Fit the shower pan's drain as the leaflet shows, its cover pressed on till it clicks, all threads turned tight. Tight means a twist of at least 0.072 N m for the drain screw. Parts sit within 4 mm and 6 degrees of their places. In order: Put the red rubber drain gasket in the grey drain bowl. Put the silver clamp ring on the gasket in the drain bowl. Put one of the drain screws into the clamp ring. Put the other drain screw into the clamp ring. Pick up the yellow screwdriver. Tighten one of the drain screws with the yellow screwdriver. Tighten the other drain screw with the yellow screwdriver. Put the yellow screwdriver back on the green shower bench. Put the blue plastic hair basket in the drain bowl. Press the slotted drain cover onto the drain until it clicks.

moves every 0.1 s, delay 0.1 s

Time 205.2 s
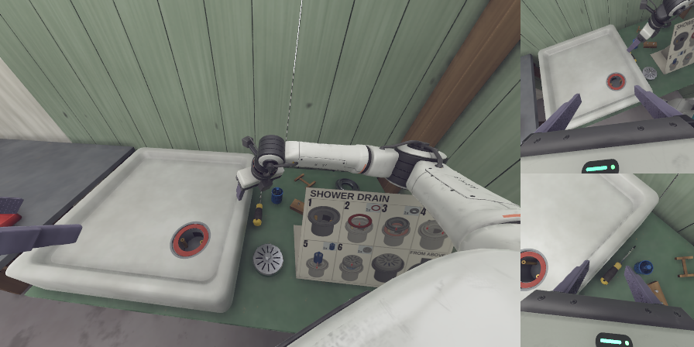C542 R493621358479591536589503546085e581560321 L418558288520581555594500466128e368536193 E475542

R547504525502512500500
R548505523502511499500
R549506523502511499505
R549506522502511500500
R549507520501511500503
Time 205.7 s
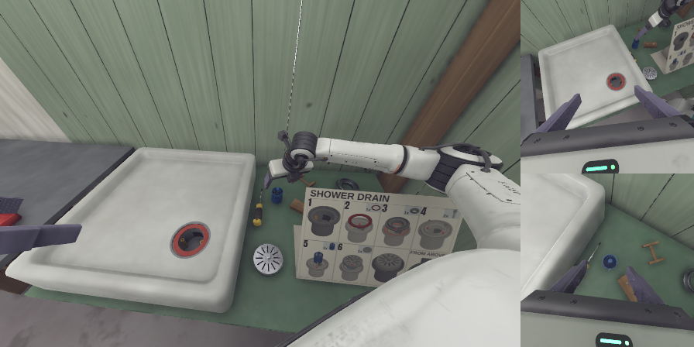C542 R522623373489590543597501523094e599557312 L418558288520581555594500466128e368536193 E475542

R550508518501511499500
R550509517502511499504
R550509517502511500500e517491487
R550509515502511500504
R551509514502511499500
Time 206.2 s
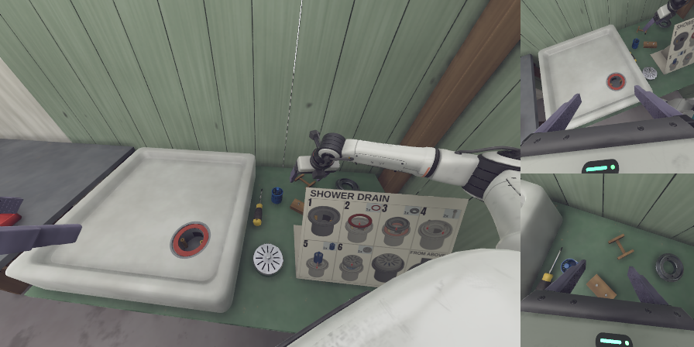C542 R550628383498588547600501502105e609553305 L418558288519581555594500466128e368536193 E475542

R551511513501511499504
R551511513501511500500
R551511512502510500504
R551511511502510499500
R550511511502511499504
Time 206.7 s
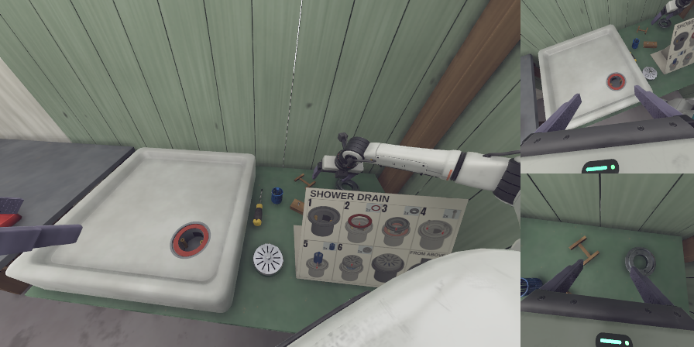C542 R576633389508587548599500484113e614552300 L418558288519581555594500466128e368536193 E475542

R548510511502510499500
R544509510501509500500
R533507508501507500500
R521505505501505499500
R510502503
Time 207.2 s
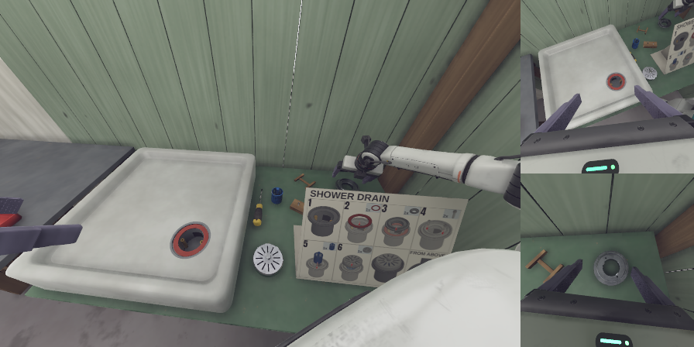C542 R600639395517586548594500467117e615552298 L418558288519581555594500466128e368536193 E475542

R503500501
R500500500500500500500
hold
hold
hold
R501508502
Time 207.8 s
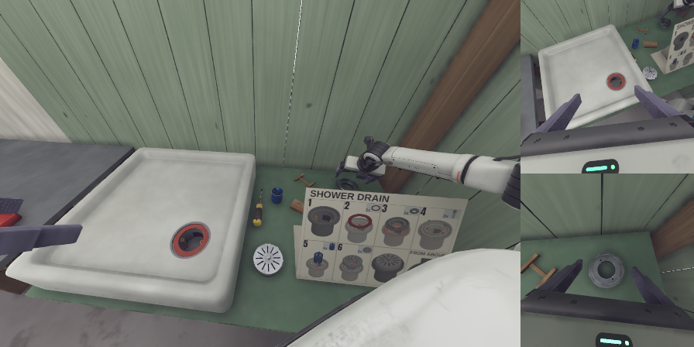C542 R603639395518586548594500465117e615552298 L418558288519581555594500466128e368536193 E475542

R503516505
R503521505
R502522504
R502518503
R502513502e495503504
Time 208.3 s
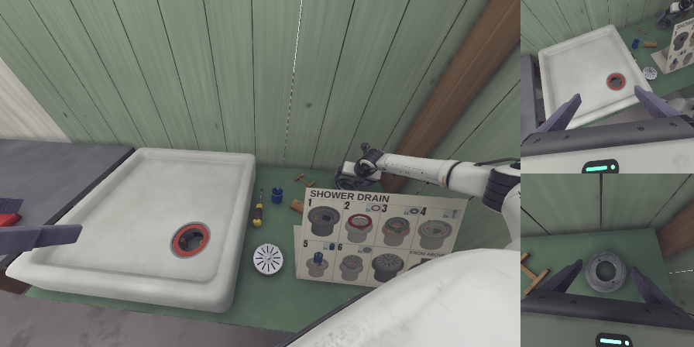C542 R604649398518586548594500465117e612557301 L418558288519581555594500466128e368536193 E475542

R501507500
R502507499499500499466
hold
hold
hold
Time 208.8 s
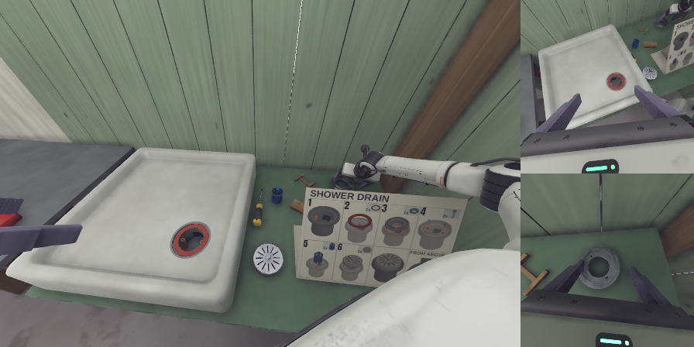C542 R603650399516585550594503465098e611557302 L418558288519581555594500466128e369536194 E475542

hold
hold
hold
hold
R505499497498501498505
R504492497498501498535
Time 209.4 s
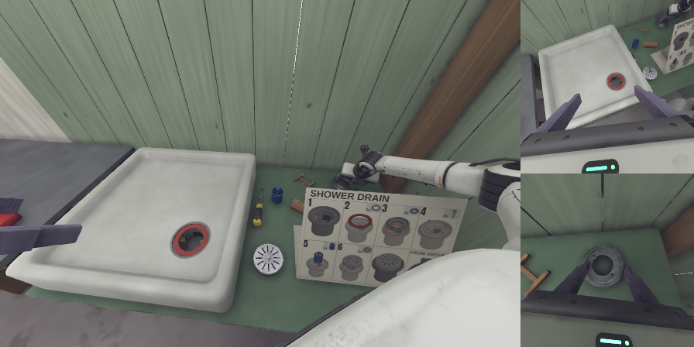C542 R604650399516585549594502465083e611557302 L418558288519581555594500466128e369536193 E475542

R499482501498500498500
R494476503499500498500 L499500499
R492481504499501498500
R493488504499501498500
R496495502499500499500
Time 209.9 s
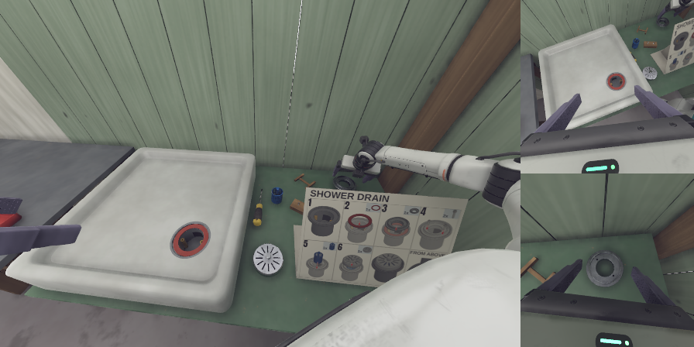C542 R602641400520586547593498464118e612555302 L417558288519581555594500466128e368536193 E475542

hold
L501500500
R500500500
hold
hold
R501502501499498500500
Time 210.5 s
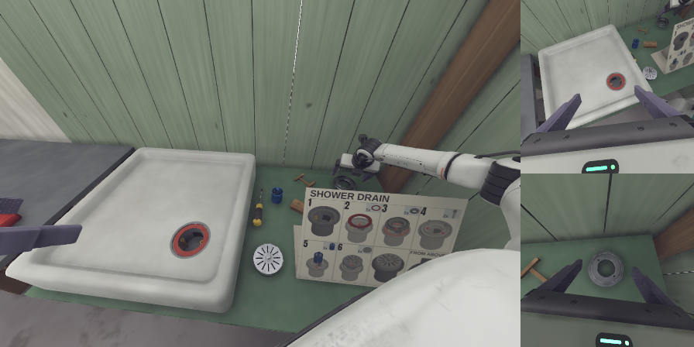C542 R601640400520586547593497464118e611555302 L418558288519581555594500466128e368536193 E475542

R501505502497495501500
R501508503495492502500
R501510504494490502500
R502510504494488503500
R502511504494488503500
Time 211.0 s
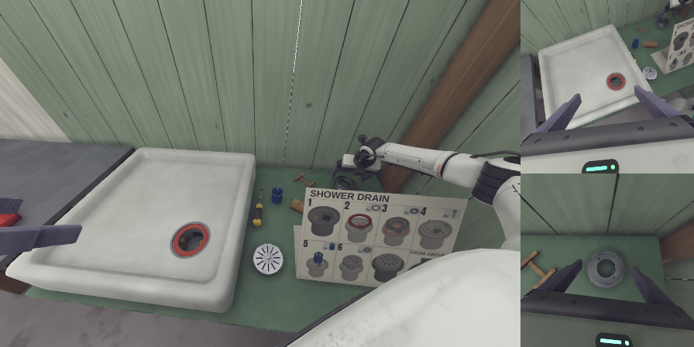C542 R602643401513590542597497475118e609556304 L418558288519581555594501466128e368536193 E475542

R502513503496491502500
R500514502497494501500
R500513502
R500511501
R501506500
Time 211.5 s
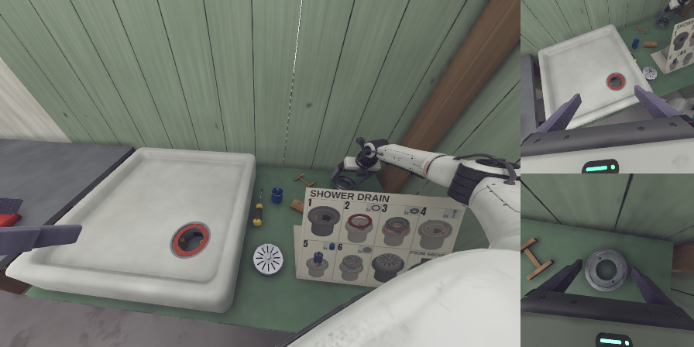C542 R602650403504593537599500490118e603560308 L418558288519581555594501466128e368536193 E475542

R501502500
hold
R500500500500500500465
hold
hold
hold
